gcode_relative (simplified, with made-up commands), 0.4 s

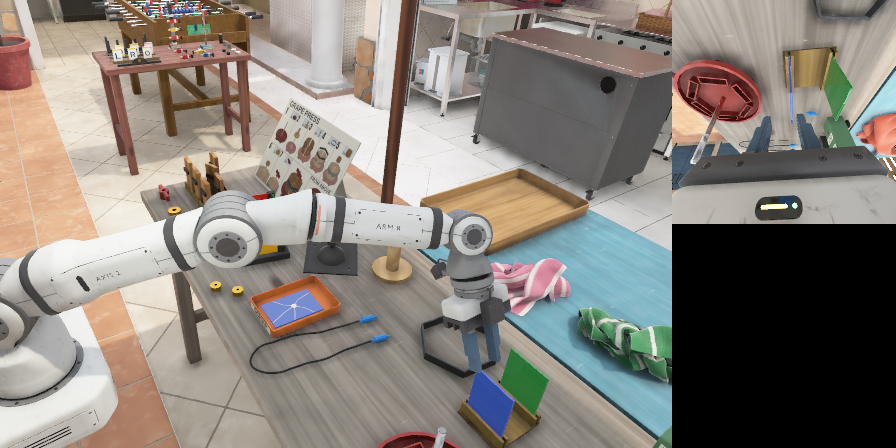R 683 -502 179, -4 -44 -89, 100 -7 -1, 36. Camera 122 -787 810, 52 66 -55, 80 -60 4

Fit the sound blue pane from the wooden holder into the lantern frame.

G91 G1 X8.1 Y-10.2 Z-17.3 A0.0 B-1.0 C-0.5 S21.6
